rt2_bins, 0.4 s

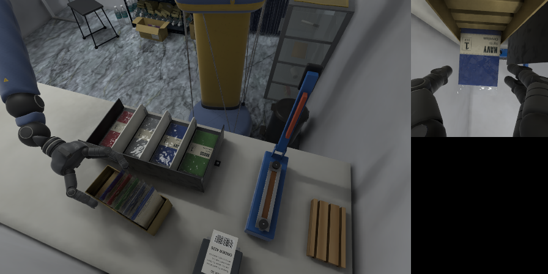R 891 -303 164, 39 86 -34, -91 41 0, 114, tips 0 -69 177, 15 68 178, -15 67 178. Base. Camera 1087 39 756, -53 -9 -84, -9 100 -5

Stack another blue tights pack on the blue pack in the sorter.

0 136 146 121 129 127 128 64 128 128 128 128 128 128 128 128 128 128 128 128
